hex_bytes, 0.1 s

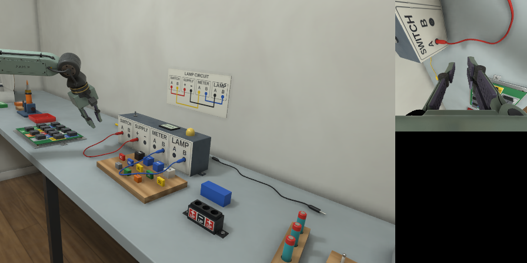R -400 272 992, 14 88 46, -64 43 -64, 26. Base. Camera 392, 2 27 96, 100 -9 0

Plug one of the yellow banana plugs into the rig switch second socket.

80180181A7F38097F6C7B800800800
